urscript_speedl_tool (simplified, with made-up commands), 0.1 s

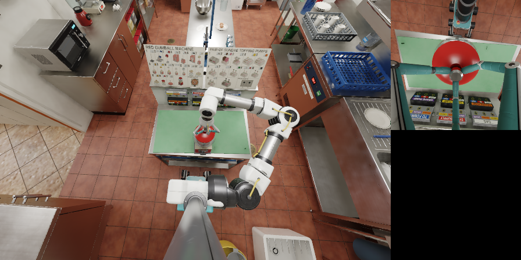R 61 800 338, 1 100 0, -90 1 44, 25, tips 0 -18 166, 16 11 167, -16 9 166. Base. Camera 2027, 0 92 40, 100 0 0

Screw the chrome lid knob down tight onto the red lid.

speedl(in_tool([0.004, 0.001, -0.004, 0.01, 0.03, 1.12]), a=5)
rq_move(241)
set_thumb([0.000, 0.012, -0.009])
set_index([-0.010, -0.009, -0.009])
set_middle([0.019, -0.011, -0.008])
set_base([0.000, 0.000, 0.00])
